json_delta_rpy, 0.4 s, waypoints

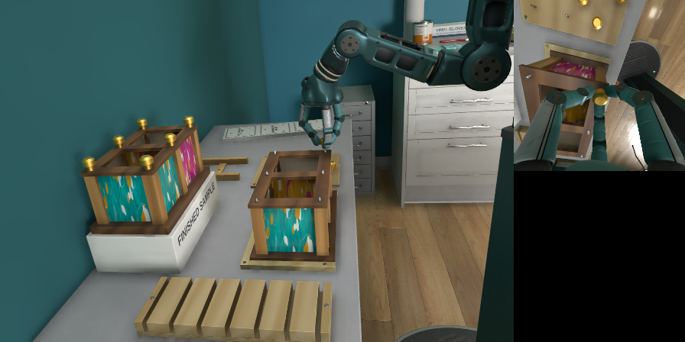R 283 263 165, 0 0 -100, -76 -65 0, 20, tips 0 -17 152, 17 10 152, -16 9 152. Base. Camera -560 735 525, 86 -30 -40, -37 -92 -11

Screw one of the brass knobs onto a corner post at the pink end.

{"arm": {"position": {"x": 0.2, "y": 0.2, "z": -4.3}, "grip": 0.04, "thumb": {"thumb_x": 0.0, "thumb_y": 7.7, "thumb_z": -3.1}, "index": {"index_x": -11.5, "index_y": -6.7, "index_z": -5.4}, "middle": {"middle_x": 11.0, "middle_y": -5.0, "middle_z": -6.0}}, "base": {"forward": 0.2, "left": 0.0, "turn_left": 0.0}}
